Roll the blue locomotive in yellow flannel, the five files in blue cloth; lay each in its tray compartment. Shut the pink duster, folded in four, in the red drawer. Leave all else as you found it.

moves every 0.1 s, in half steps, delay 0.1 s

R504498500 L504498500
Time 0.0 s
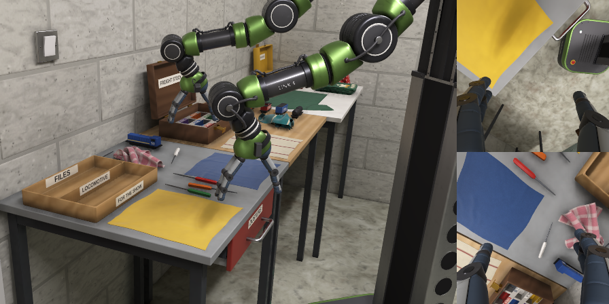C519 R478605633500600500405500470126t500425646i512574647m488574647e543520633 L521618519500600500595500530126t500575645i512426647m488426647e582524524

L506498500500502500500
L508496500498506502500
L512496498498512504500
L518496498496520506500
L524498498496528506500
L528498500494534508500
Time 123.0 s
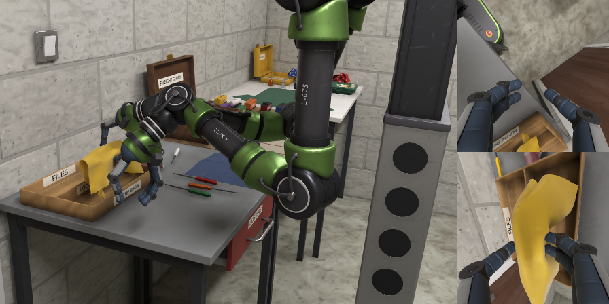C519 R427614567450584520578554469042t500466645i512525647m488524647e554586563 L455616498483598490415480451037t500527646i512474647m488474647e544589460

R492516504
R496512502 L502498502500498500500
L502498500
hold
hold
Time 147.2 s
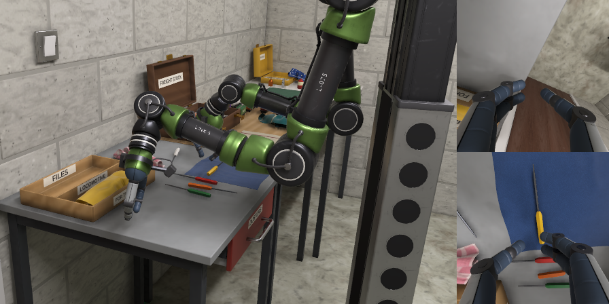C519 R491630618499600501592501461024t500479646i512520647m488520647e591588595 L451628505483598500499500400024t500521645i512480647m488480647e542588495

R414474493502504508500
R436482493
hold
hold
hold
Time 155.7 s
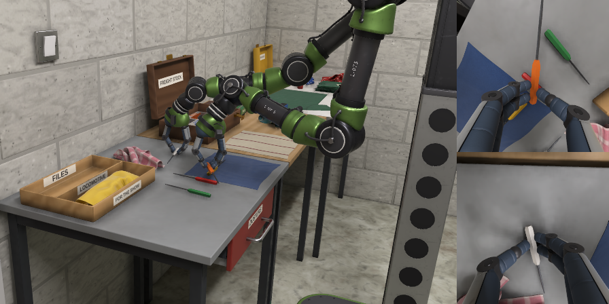C519 R463643661501600500597499474008t500487646i512510647m488513647e563564650 L494630594500600500403500475007t500514646i512489647m488490647e579589547

R518470496500502500500
R530466492500504502500
R540466487500506502500
R552474485500508500500
R560484483500508500500
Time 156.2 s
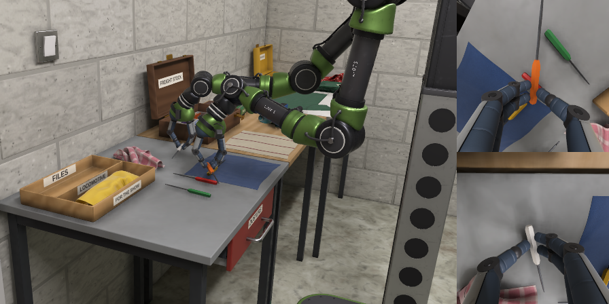C519 R468637660500600500596500472007t500487646i512511647m488513647e570570649 L494630594500600500403500475007t500514646i512489647m488490647e579589547

R572492479500510500500
R584494475500510500500
R592494471500510500500
R594494471500510498500
R590496471500510498500
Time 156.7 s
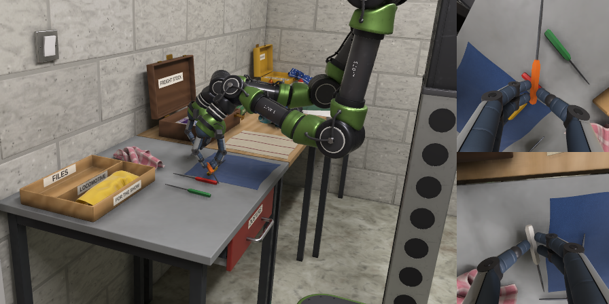C519 R485635655500600500594500465007t500487646i512511647m488513647e586580646 L494630594500600500403500475007t500514646i512489647m488490647e579589547

R584498473500510498500
R578502475500508500500
R572506475500508500500
R568510475500508500500
R562514477500508498500
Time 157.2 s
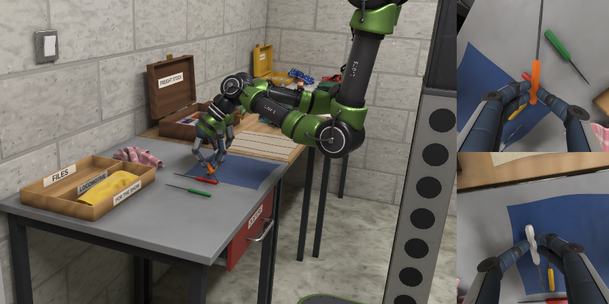C519 R502635649500600500591500459007t500487646i512511647m488513647e603587644 L494630594500600500403500475007t500514646i512489647m488490647e579589547

R550516479
R538518485
R524520492500502500500
R514520496
R508518498
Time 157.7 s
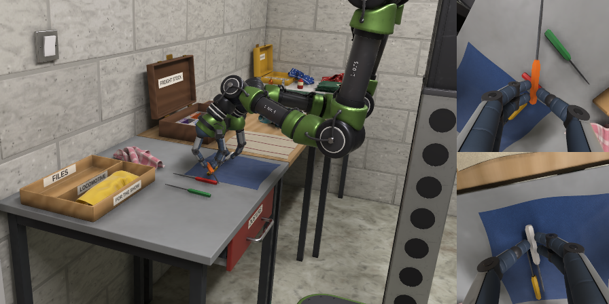C519 R511639646500600500590500456007t500487646i512511647m488513647e613589643 L494630594500600500403500475007t500514646i512489647m488490647e579589547

R504516498
R502512498
R502508500
R502504500
hold
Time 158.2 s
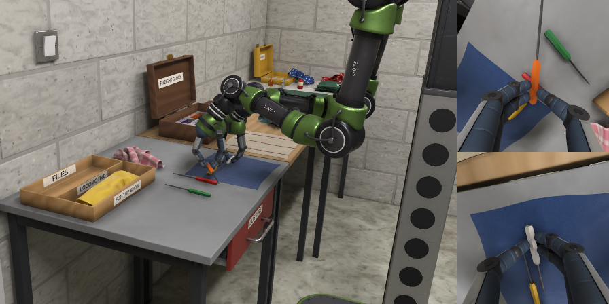C519 R512642646500600500590500456007t500487646i512511647m488513647e614589643 L494630594500600500403500475007t500514646i512489647m488490647e579589547

hold
Rt500504498i500495498m500495498
R500498498t500501499i500498499m500498499 L502500502
Rt500499500i500501500m500501500
Rt500498500i500503500m500503500 L502498502
R500490500t500497500i500504500m500504500 L504498502500502498500
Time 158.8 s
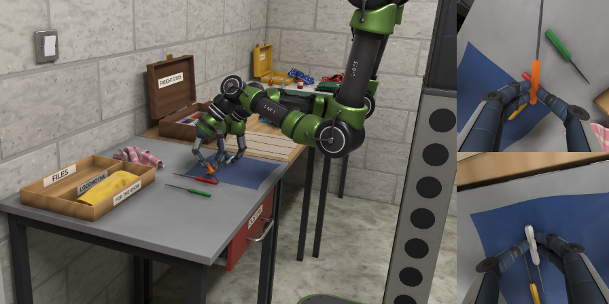C519 R512642646500600500590500456010t500486646i512511647m488513647e614589643 L494630594500600500403500475007t500514646i512489647m488490647e579589547

R502478502t500496500i500505500m500505500 L504498504500504498500
R504460508500504500500i500505500m500503500 L504498504500504500500
R506448518500508500500t500497500i500505500m500502500 L506498506500506500500
R513448538500514500500t500495500i500506500m500505500 L510498512500508500500
R517454560500520500500m500504500 L514500518500512500500
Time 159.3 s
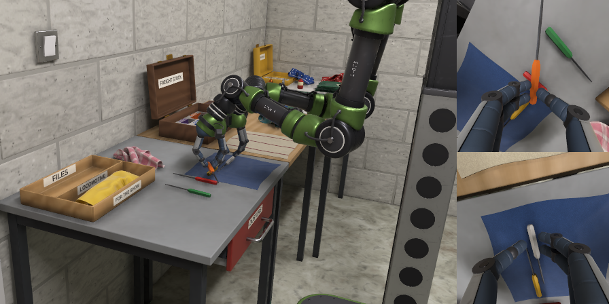C519 R512636648500600500588500453020t500481646i512518647m488518647e614589643 L495630595501600500402501478007t500514646i512489647m488490647e579589548

R525462588502526500500 L520500528500518500500
R530466606502528500500 L525500538500522500500
R532474612502530500500 L531500548502528500500
R530480608500530500500 L535500553502530500500
R525484596500530500500 L537502555502530500500
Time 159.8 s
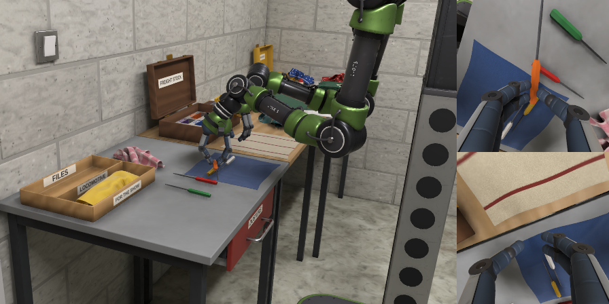C519 R517628668500600500577500436027t500477646i512522647m488522647e615589646 L499630603501600500400501494007t500514646i512489647m488490647e580589548

R521488584500528500500 L535502557500530500500
R519490574502528500500 L537502561500528500500
R517492568502526500500 L539502565500526500500
R517492562502526500500 L543504571502526500500
R515494558502526500500 L543506575502526500500
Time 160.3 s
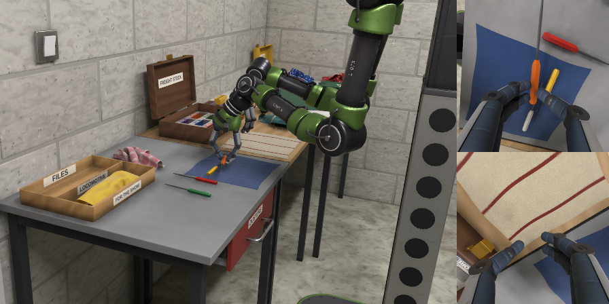C519 R521626686500600500562500421027t500477646i512522647m488522647e613589648 L507631617501600500401501516007t500514646i512489647m488490647e580589549

R513496550500526500500 L545506579502524500500
R511496544500522500500 L543508577502522500500
R506496528500516500500 L539510569500520500500
L533510560500516500500
L529510548500512500500
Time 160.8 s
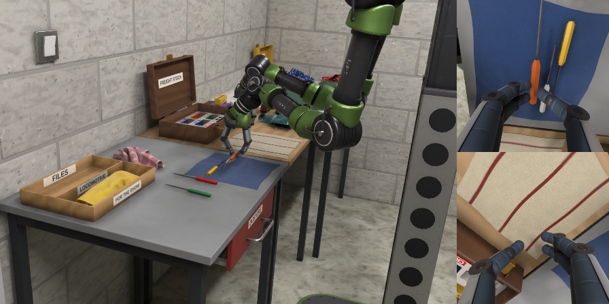C519 R523625696500600500548500412027t500477646i512522647m488522647e611588651 L516633634500600500405500533007t500514646i512489647m488490647e578588555

L523512538502508500500
L520514530t500495498i500506497m500506497
L516516526502504500500
L514518520
L508520516
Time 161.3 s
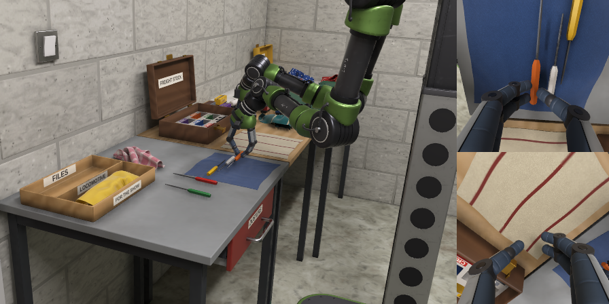C519 R523625696500600500548500412027t500477646i512522647m488522647e611588651 L520636642500600500407500538007t500514646i512490647m488490647e577588559

L506520508500502500500
L504520504
L502518500
L502516500
L502512498
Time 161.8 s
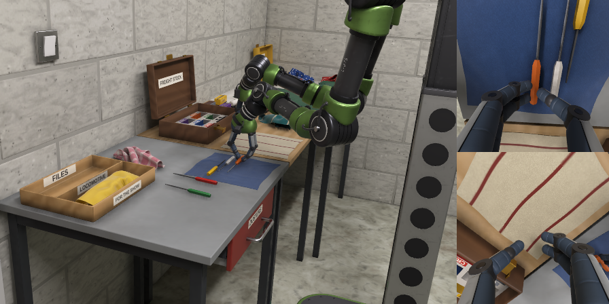C519 R523625696500600500548500412027t500477646i512522647m488522647e611588651 L521641644500600500408500539007t500515646i512491646m488491646e577587560

L502508498t500493498i500504499m500504499
hold
hold
hold
hold
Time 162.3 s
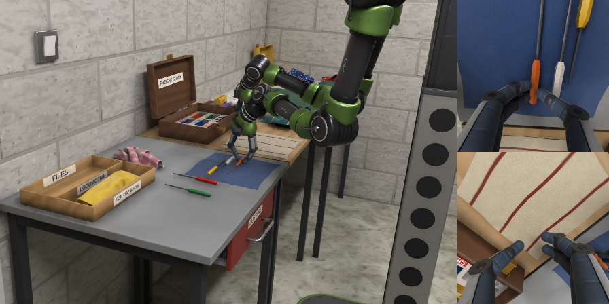C519 R523625696500600500548500412027t500477646i512522647m488522647e611588651 L521642644500600500408500539007t500513646i512490647m488490647e577587560

hold
hold
R500498498
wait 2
L500500498t500497499i500503499m500503499
Lt500501500i500501500m500501500
Lt500502500i500498500m500498500
Lt500503500i500497500m500497500
L502492496500498502500t500503500i500495500m500495500
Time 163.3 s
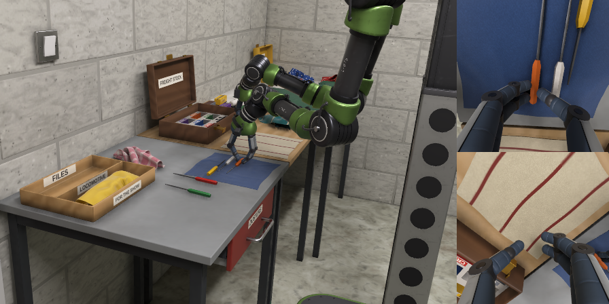C519 R523625696500600500548500412027t500477646i512522647m488522647e610588651 L521642644500600500408500539009t500515646i512489647m488489647e577587560

L502480496500494502500t500505500i500493500m500493500
L500466492500484500500t500502500i500495500m500495500
L496458488500474500500t500501500i500496500
L492464478500468500500t500501500i500497500m500497500
L488474470500464500500
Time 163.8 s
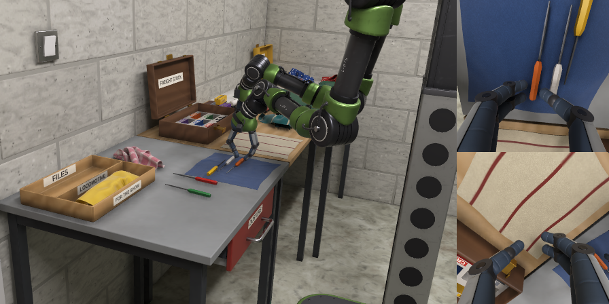C519 R523625696500600500548500412027t500477646i512522647m488522647e610588651 L521638643500600500405500531020t500519646i512482647m488482647e577587561

L481482458500460500500m500499499
L475486450500458500500
L471488442500458500500
L467488438500458500500
L465492435498458500500
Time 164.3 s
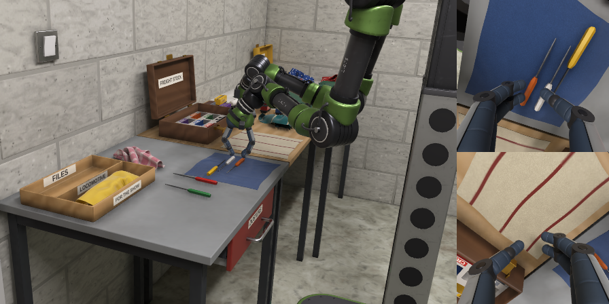C519 R523625696500600500548500412027t500477646i512522647m488522647e610588651 L516633634500600500400500502022t500520646i512480647m488481646e577588559

L465494433498456500500
L465496433498456500500
L467496434500456500500
L467498436500456500500
L467498436500456500500
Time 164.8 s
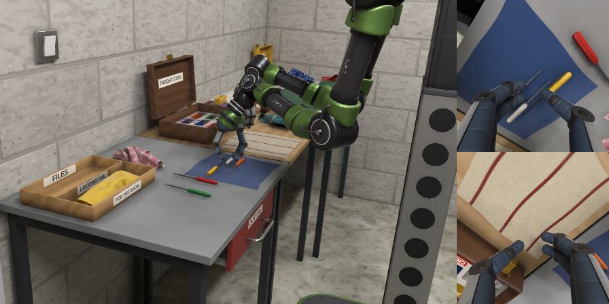C519 R523625696500600500548500412027t500477646i512522647m488522647e610588651 L509632620500600500405500469023t500520646i512480647m488481646e576588556

L465500435498454502500
L465502433498454502500
L465504435498454500500
L467506438500456500500
L473506448500458500500
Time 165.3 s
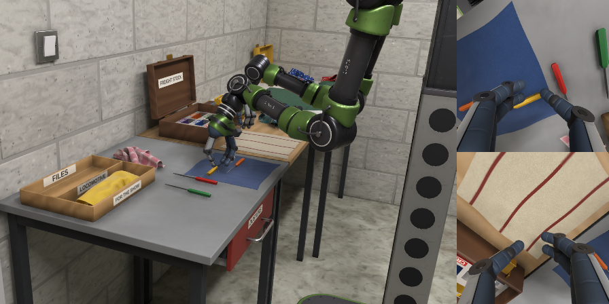C519 R523625696500600500548500412027t500477646i512522647m488522647e610588651 L501633605500600500421500438023t500520646i512480647m488481646e574588554

L479508456500460500500
L484512468500460500500
L490516476500462500500
L494522484500466500500
L496524490500472500500
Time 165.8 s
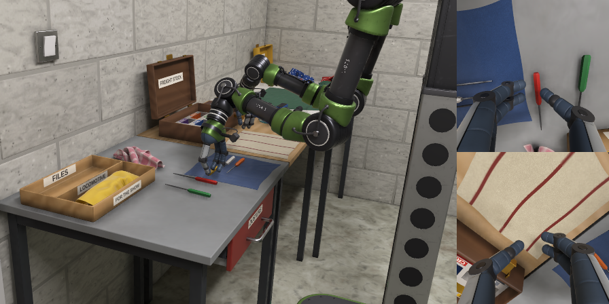C519 R523625696500600500548500412027t500477646i512522647m488522647e611588651 L496635596500600501444501417023t500520646i512480647m488481646e571588555

L498526494500480500500
L500526496500488500500
L502522498500492500500
L502518498
L502512500
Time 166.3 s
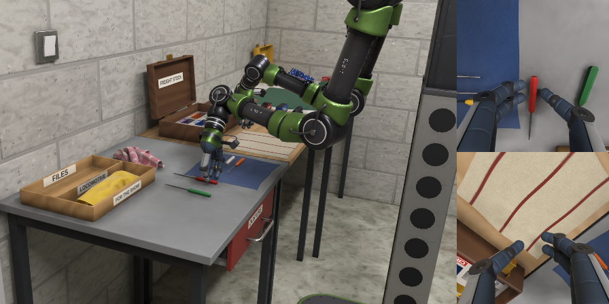C519 R523625696500600500548500412027t500477646i512522647m488522647e611588651 L495641595500600501457501410023t500520646i512480647m488481646e570587556

L502508500
L502504500
hold
Lt500495499i500505499m500504500
Lt500494499i500506499
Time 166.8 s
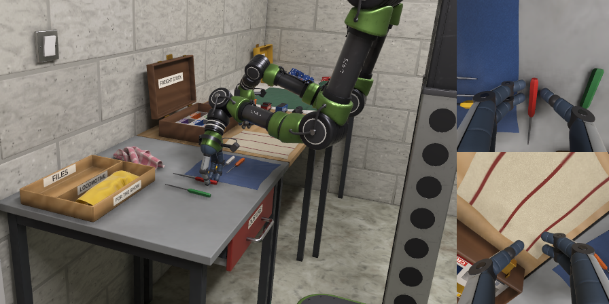C519 R523625696500600500548500412027t500477646i512522647m488522647e611588651 L496643595500600501458501409022t500520646i512480647m488481646e570587556

Lt500494500i500506500m500504500
Lt500496500i500505500m500505500
Lt500496500i500505500
Lt500495500i500505500m500505500
Lt500501500i500501500m500502500
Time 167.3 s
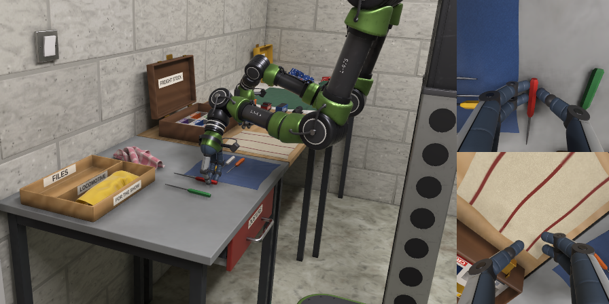C519 R523625696500600500548500412027t500477646i512522647m488522647e610588651 L496643595500600501458501409009t500513646i512488647m488487647e570587556

Lt500497499i500503499m500502499
Lt500495497i500505497m500504498
Li500504498
Lt500494498i500505499
Li500505499
hold
Li500505498m500504499
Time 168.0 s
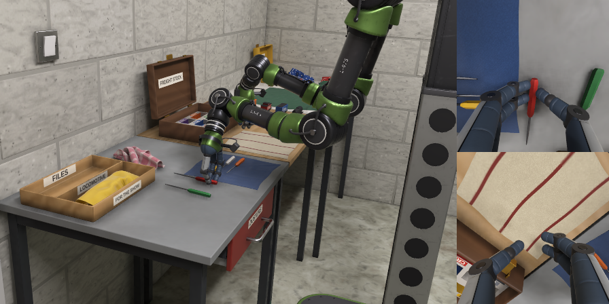C519 R523625696500600500548500412027t500477646i512522647m488522647e611588651 L496643595500600501458501409008t500513645i512488647m488488646e570587556

hold
hold
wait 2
L500494498
L500488498500502500500
L502478500500506500500
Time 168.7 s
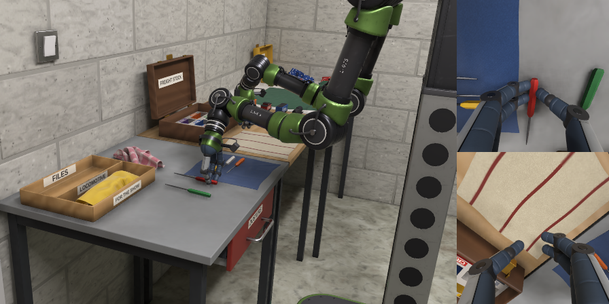C519 R523625696500600500548500412027t500477646i512522647m488522647e611588651 L496643595500600501458501409008t500513645i512489647m488488647e570587556

L504470502500514500500
L504468504498522500500
L504470506498530502500
L506476508500536502500
L508482510500540500500
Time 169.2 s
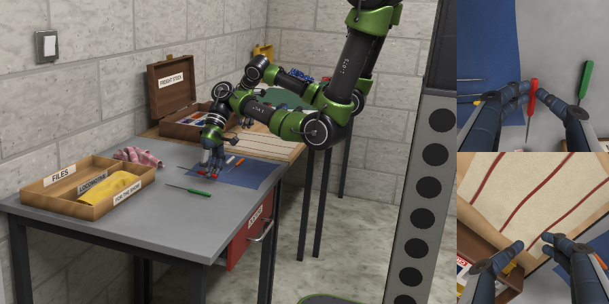C519 R523625696500600500548500412027t500477646i512522647m488522647e611588651 L496637596500600500448500415007t500513645i512489647m488488647e571587555

L508486514500542500500
L508490516500542500500
L510494516500542500500
L510496516502542500500
L510498516502544500500
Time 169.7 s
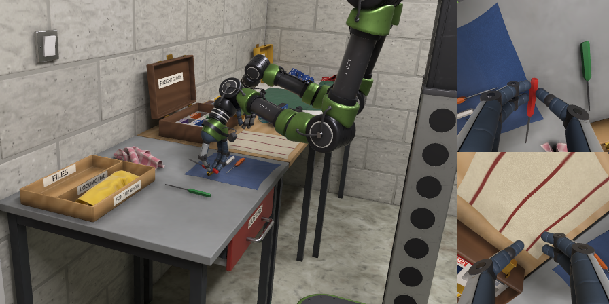C519 R523625696500600500548500412027t500477646i512522647m488522647e611588651 L497634599500600500424500435007t500513645i512489647m488488647e574588553

L510498518502544502500
L510498518500544502500
L510498518500542502500
L510498516500542500500
L510500516502542500500
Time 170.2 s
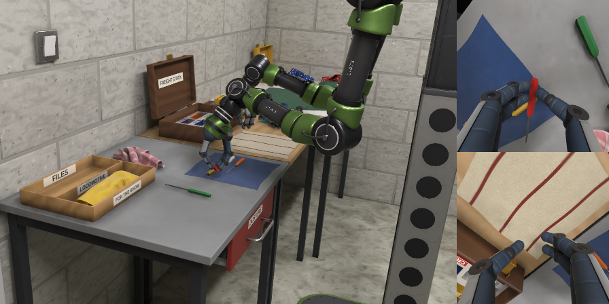C519 R523625696500600500548500412027t500477646i512522647m488522647e610588651 L499634603500600500407500464007t500513645i512489647m488488647e578589550

L510500516502544500500
L512502518502546500500
L512504518500546500500
L512506516500546500500
L510508514500542502500
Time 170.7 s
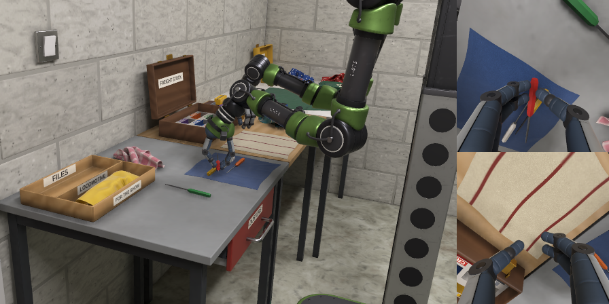C519 R523625696500600500548500412027t500477646i512522647m488522647e610588651 L501635607500600500400500497007t500513645i512489647m488488647e580589548

L508508512502538502500
L506510510502534500500
L506512508502528500500
L504514506500524500500
L504516502500518500500
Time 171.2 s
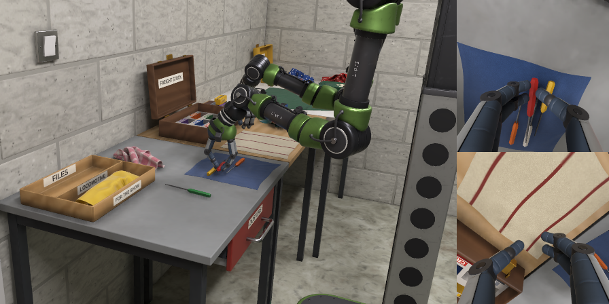C519 R523625696500600500548500412027t500477646i512522647m488522647e610588651 L503637610500600500403500525007t500513645i512489647m488488647e582590546

L502516500500514500500
L502516500500510500500
L502514500
L502512500
L502510500
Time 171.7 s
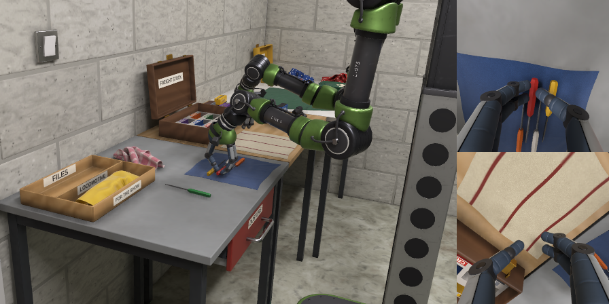C519 R523625696500600500548500412027t500477646i512522647m488522647e610588651 L503641610500600500407500536007t500513645i512489647m488488647e583590545

L502508500
hold
L502502500
hold
hold
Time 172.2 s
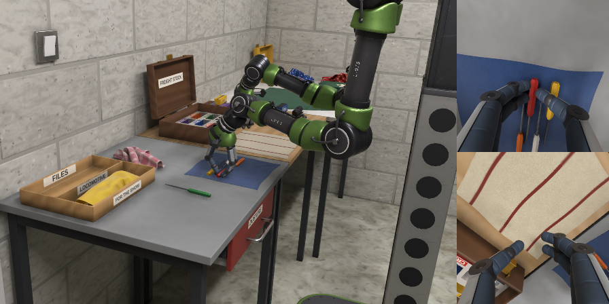C519 R523625696500600500548500412027t500477646i512522647m488522647e610588651 L503642611500600500407500536007t500513645i512489647m488488647e583590545

hold
Lt500497499i500502499m500502499
Lt500501500i500501500m500501500
Lt500502500i500498500m500498500
L500496498t500503500i500497500m500497500
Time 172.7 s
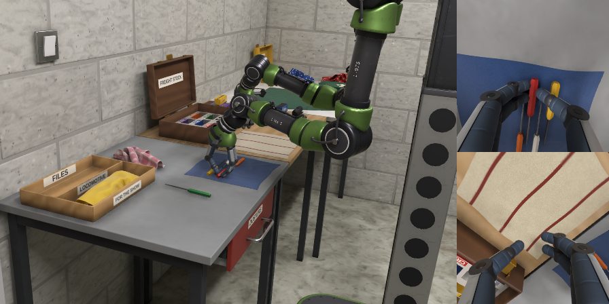C519 R523625696500600500548500412027t500477646i512522647m488522647e610588651 L503642611500600500407500536009t500514646i512488647m488488647e583590545

L502488498t500503500i500496500m500495500
L502478498500496500500t500503500i500495500
L500466494500486500500
L498460490500474500500t500503500i500496500m500497500
L494464482500466500500t500504500i500497500m500497500
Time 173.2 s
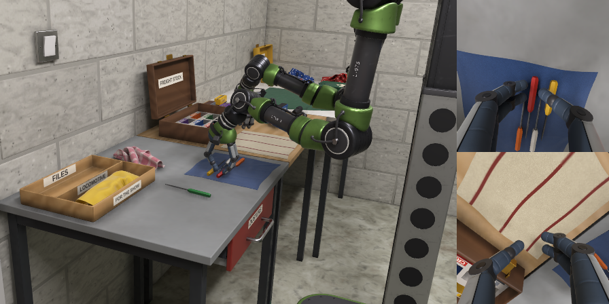C519 R523625696500600500548500412027t500477646i512522647m488522647e610588651 L503638610500600500405500531018t500518645i512483647m488483647e583590545

L492474476500464500500t500503500
L490484468500462500500
L487488460500460500500
L487490454500458500500
L485490450498458500500
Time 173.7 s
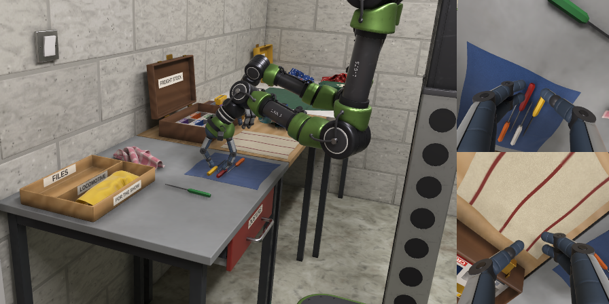C519 R523625696500600500548500412027t500477646i512522647m488522647e610588651 L501634604500600501400500503024t500521646i512480647m488480647e582590546

L483492446498458500500
L483494446498458500500
L483496446500458500500
L485498448500458500500
L485498448500456500500
